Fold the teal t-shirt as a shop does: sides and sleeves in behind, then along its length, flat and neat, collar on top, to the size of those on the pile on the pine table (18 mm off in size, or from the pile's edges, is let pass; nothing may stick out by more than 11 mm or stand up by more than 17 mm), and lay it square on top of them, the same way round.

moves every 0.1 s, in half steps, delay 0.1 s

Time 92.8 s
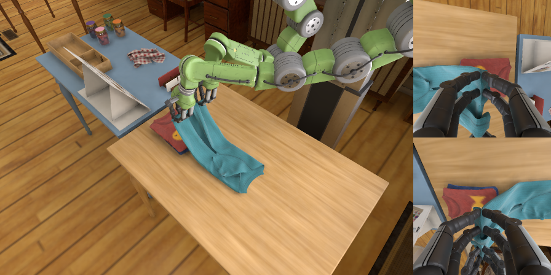C551 R481691457474596493568513428000t518491647i518507647m482507647r482491647e561664490 L457691437469595507435473571000t518506647i518490647m482491647r482508647e554633425

R523494479 L524492477502500497500
R527494477502498497500 L528492475502498497500
R528496475502498497500 L532492473503498495500
R532498473500498496500e496506500 L533492471502500494500
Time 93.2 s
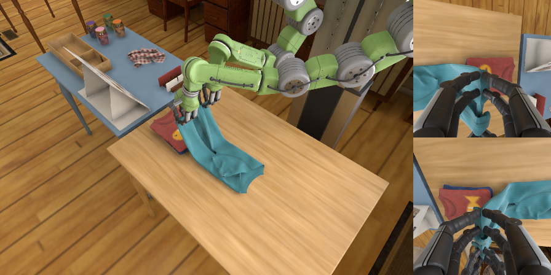C551 R484690453475597493569513429000t518491647i518507647m482507647r482491647e562663490 L461690432471595509434473570000t518506647i518490647m482491647r482508647e557636423

R533496471500500496500 L534494469502500494500
R534498469500500496500 L535496470502498494500
R534500469502498497500 L535496468502498494500
R533502471502498497500 L534500469502500494500
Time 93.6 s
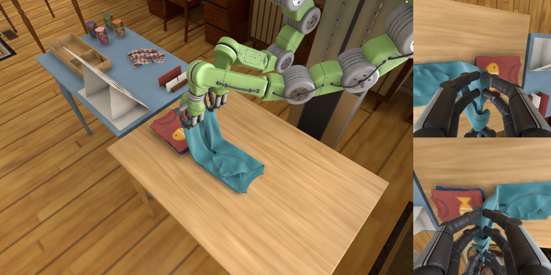C551 R492690447478597494570512429000t518491647i518507647m482507647r482491647e561664491 L469689425475596510432475569000t518506647i518490647m482491647r482508647e561641418

R532502473500498496500 L534500469503500495500
R531504474500498496500 L532500473503498495500
R531506474 L533502471502498494500
R533508471502500497500 L535506470502500494500
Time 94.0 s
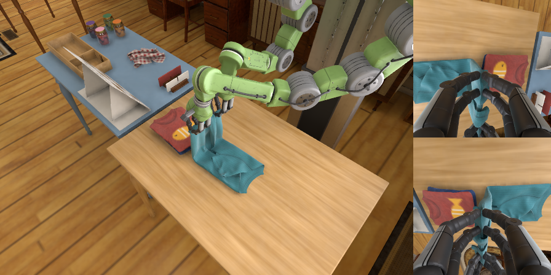C551 R497691441481598495571511430000t518491647i518507647m482507647r482491647e561663491 L475689420478597511431476568000t518506647i518490647m482491647r482508647e564644416

R536510469 L539512468
R538514470501498498500 L540518466502500497500
R537518471501498498500 L539520468500498496500
R534520472 L535520470500498496500
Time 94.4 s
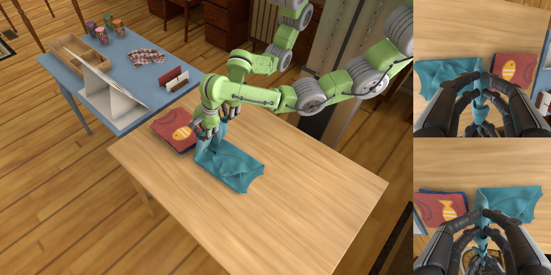C551 R505694434482598497572511431000t518491647i518507647m482507647r482491647e560665491 L483692412481597513430478567000t518506647i518490647m482491647r482508647e571649412

R532520473501500498500 L534522472
R531522474 L532524473502500497500
R531524474501498498500 L531524474502500497500
R529524476 L531524474500500496500
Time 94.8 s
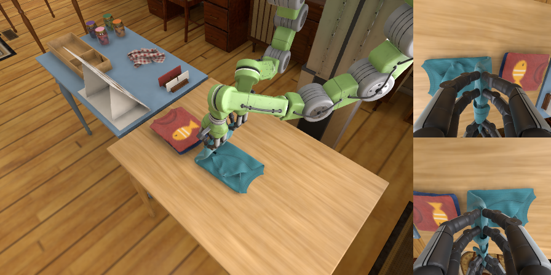C551 R511698429483599498571511431000t518491647i518507647m482507647r482491647e559666491 L489696407483598513429479567000t518506647i518490647m482491647r482508647e574652410

R528524478501500498500 L531526474500500496500
R528524478501500498500 L529526476
R527524479 L528528478502498497500
R525526480499498497500 L527528479
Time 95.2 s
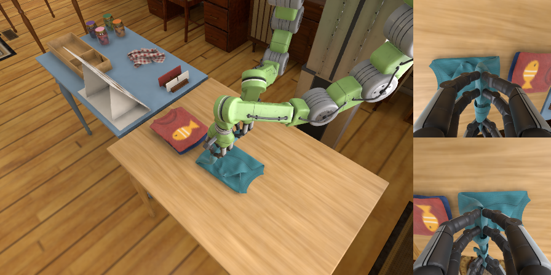C551 R516704424484599499572511432000t518491647i518507647m482507647r482491647e558668490 L495702401486598514428480567000t518506647i518490647m482491647r482508647e578655408

R525526480501498498500 L526528478502500497500
R525526480501500498500e497506493 L525528480500500496500e514496492
R523528482501500498500e496512491 L525530480e516498494
R523528482 L525532480501498498500e516504494
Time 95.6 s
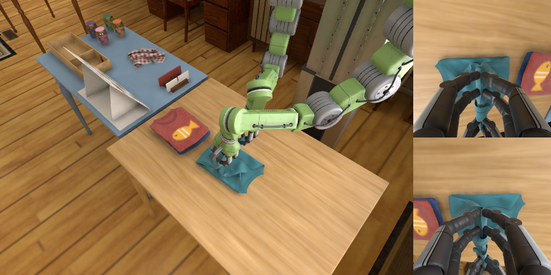C551 R521710420485599500573511432000t518491647i518507647m482507647r482491647e557670489 L500708397488598515427481566000t518506647i518490647m482491647r482508647e582656407

R523530482501498498500 L526534481502498497500
R523530482 L522530481
R522534483501500498500 L523534482501500498500
R520534484501500498500 L522536483501500498500
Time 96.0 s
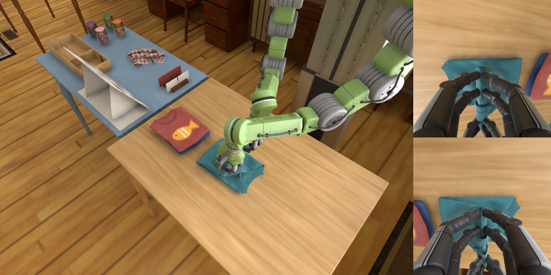C551 R526716416486599501573511433000t518491647i518507647m482507647r482491647e556673487 L505716392490598516426482565000t518506647i518490647m482491647r482508647e585658405

R520534484 L521536482
R519532486 L519536486
R516530489 L516532489
R513528491 L515530491
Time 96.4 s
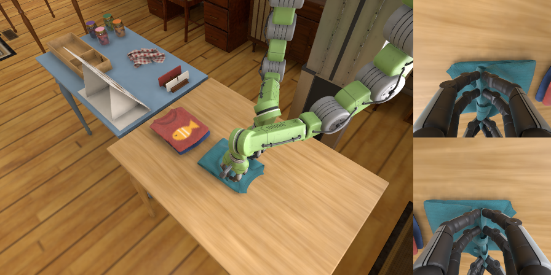C551 R530724412487599502573511433000t518491647i518507647m482507647r482491647e556674485 L509724389491598517426482565000t518506647i518490647m482491647r482508647e587660404

R509524494 L512526493
R507518497 L508520495
R506514499 L505516496
R503510499 L504510498
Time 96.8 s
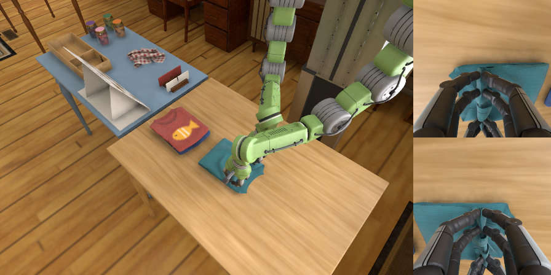C551 R532730411487599502573511433000t518491647i518507647m482507647r482491647e556675485 L511729387491598517426482565000t518506647i518490647m482491647r482508647e589662404

R503506499 L503506499
hold
R502500501
R502500501
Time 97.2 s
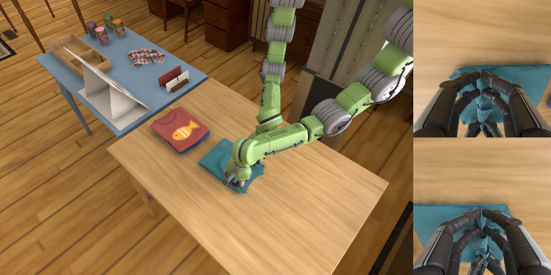C551 R532731410487599501573511433000t518491647i518507647m482507647r482491647e556676485 L511731387491598517426482565000t518506647i518490647m482491647r482508647e589662404

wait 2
L502500501501500498500
Rt500526485i500464475m500466476r500536476 Lt500475484i500537476m500535477r500466477
Rt500508494i500486490m500487490r500515490 Lt500494494i500516490m500514491r500487491
R503500499t500486499i500514499m500515499r500488499 Lt500518499i500489499m500488499r500514499
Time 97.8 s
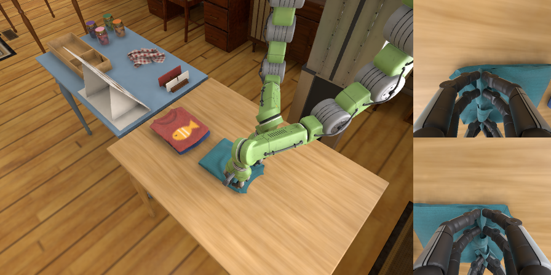C551 R532731410487599501573511433000t518491647i518507647m482507647r482491647e556676485 L511731387492598517426482565000t518506647i518490647m482491647r482508647e588662403

Rt500478500i500525500m500524500r500477500 Lt500523500i500478500m500477500r500524500
Rt500476501i500528501m500527501r500474501 Lt501526500i500473501m500475501r500526500
Rt500488500i500517500m500516500r500484500 Lt500513500i500485501m500485501r500516501
Rt500497500i500505500m500505500r500495500 L502498501t500504500i500495500m500495500r500505500
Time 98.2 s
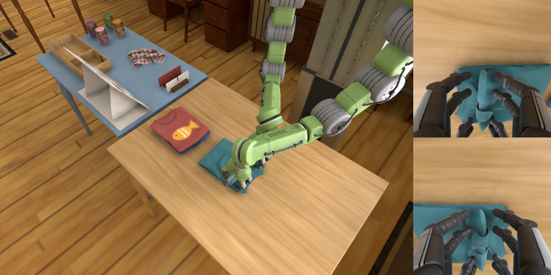C551 R532731410487599501573511433047t518468647i518530647m482531647r482469647e556676484 L511731387492598517426482565046t518532646i518469647m482469646r482531646e588662403

Rt500501500 Lt500499500
Rt500504499i500494499m500494499r500506499 Lt500496500i500507499m500507499r500493499
Rt500509498i500486497m500486497r500515497 L503498499t500491498i500515497m500514497r500486497
R503498499t500512497i500483496m500483496r500517496 Lt500488498i500518496m500518496r500482496
R504500498t500507499i500490498m500490498r500510498 L503500499t500492499i500511498m500511498r500489498
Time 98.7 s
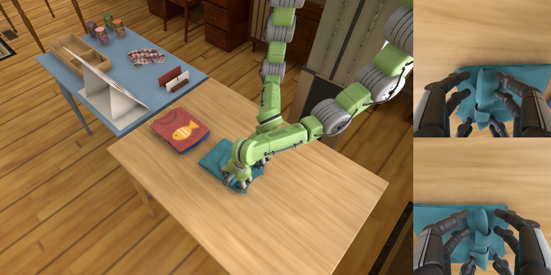C551 R532731410487599501573511433040t518471646i518527646m482527645r482473646e556676484 L512731387492598517426482565039t518529646i518474646m482474645r482527646e589662403

R504500498t500503500i500497500m500497500r500503500 L503500499i500504500m500504500r500496500
R506500499i500501502m500501502r500499502 L504498498t500499501m500500502r500500502
R506498499t500500501i500502502m500502502r500498502 L504498498i500498502m500499502r500502502
R504498498i500502501m500502501r500498501 Lm500499501
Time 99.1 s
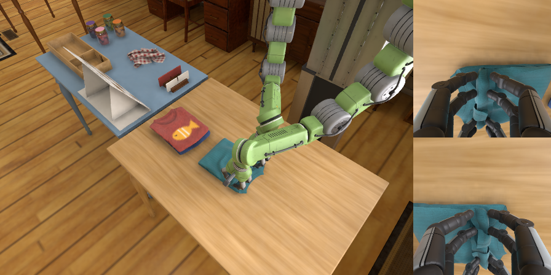C551 R533731410487599501573511433024t518478645i518518645m482519645r482481645e556676484 L512731386492598517426482565021t518521645i518484644m482483645r482517645e589662403

R504500498t500500501m500502501 L504500500m500499501
R504500498i500501501r500499501
R506500499i500501501r500499501 L504498498i500499501m500499501r500501501
Lt500500501
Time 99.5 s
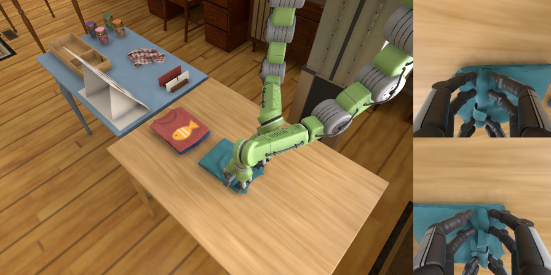C551 R533732409487599501573511433026t518478646i518520646m482520646r482480646e556676483 L512731386492598517426482565022t518521646i518482646m482482646r482518645e589662403

R503500499 L503500499m500499500
R504498498 L503500499
Li500501500m500501500
R503500499 L503498499t500499500m500501500
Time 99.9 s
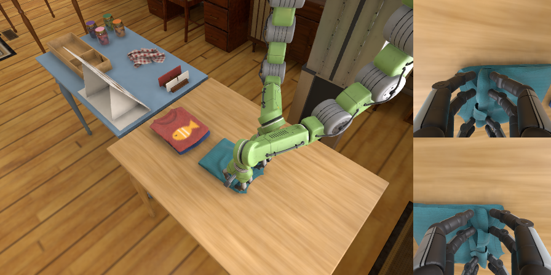C551 R534732409487599501573511433026t518478646i518521646m482521646r482479646e556676483 L513731385492598517426482565023t518521647i518481647m482481646r482519646e589662403

R503500499
Rt500499501
Lr500499500
hold
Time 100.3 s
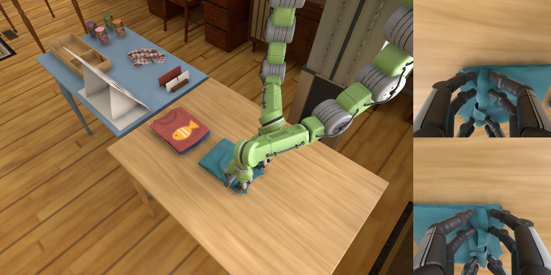C551 R534732408487599501573511433027t518477647i518521646m482521646r482479646e556676483 L513731385492598517426482565021t518520647i518482646m482482646r482518646e589662403

Rt500501500
hold
hold
L502500501
L501500503
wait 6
Lt500501500i500499500m500499500r500501500
Rt500497500i500504500m500504501r500496500 Lt500505500i500495500m500495500r500505500
Rt500493500i500508500m500508501r500492500 Lt500509500i500490500m500490500r500510500
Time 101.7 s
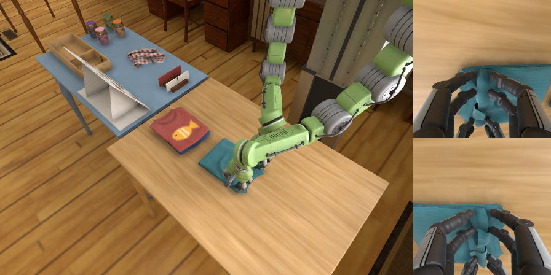C551 R534732408487599501573511433027t518478647i518521646m482521646r482479646e556676483 L513731385492598517426482565023t518520647i518482646m482481646r482519646e589662403

Rt500492500i500509500m500509500r500491500 Lt500509500i500489500m500489500r500511500
Rm500506500
Rr500497500
hold
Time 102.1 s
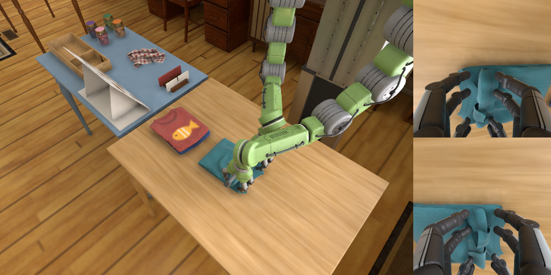C551 R534732408487599501573511433044t518470647i518530646m482529646r482470646e556676483 L513731385492598517426482565043t518530647i518471647m482471646r482530646e589662403

hold
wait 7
Re500498500 Le500514500
Re500496500 Le502524501
hold
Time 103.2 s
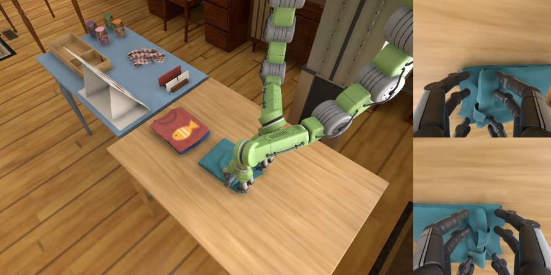C551 R534732408487599501573511433045t518469647i518530646m482530647r482470646e556675483 L513732385492598517426482565044t518530647i518470647m482470646r482530646e589663403

hold
hold
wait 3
R502500501 L502500501
R502504501 L502502501
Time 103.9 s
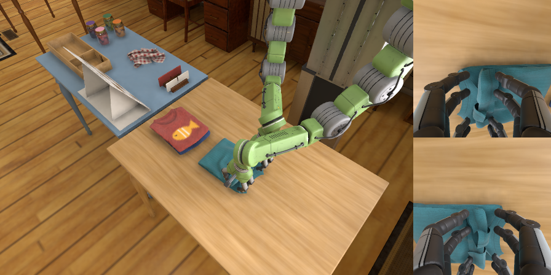C551 R534732408487599501573511433045t518469647i518530646m482530647r482470646e556675483 L513732385492598517426482565044t518530647i518470647m482470646r482530646e589665403

R502506501502500501500 L502506501499500502500
R500506500 L502506501
R500506500 L502506501
R502506501501500503500 L502506501
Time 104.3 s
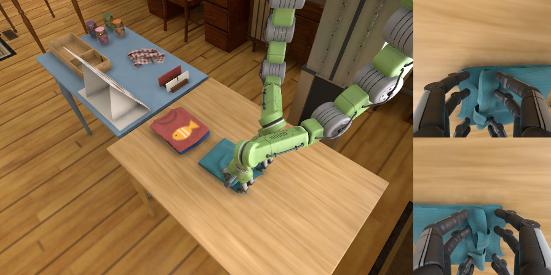C551 R534733408487599502573511433045t518469647i518530646m482530647r482470646e556675483 L513733385491598517426482565044t518530647i518470647m482470646r482530646e590666403

R502504501 L502506501
R502502501 L502506501
R502502501
hold
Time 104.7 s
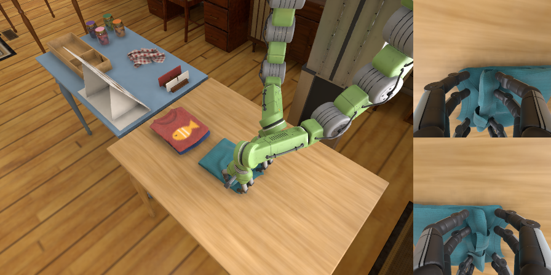C551 R534734408486599503573512433045t518469647i518530646m482530647r482470646e556675482 L513734385491598517426482565044t518530647i518470647m482470646r482530646e590666403

hold
hold
hold
Rt501501500 Lr500499501
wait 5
R502500501 L502502501
R502502501t499500500 L502504501499500502500
Lr500500499
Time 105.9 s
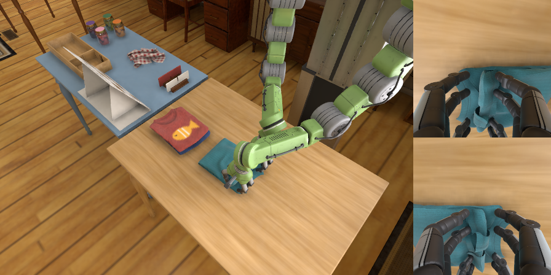C551 R534734408486599503573512433044t519470647i518530646m482530647r482470646e556675483 L513735385491598517426482565044t518530647i518470646m482470646r482530647e590666404

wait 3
Rt500499499
hold
R500502500
hold
Rt500499501 Lr500500501
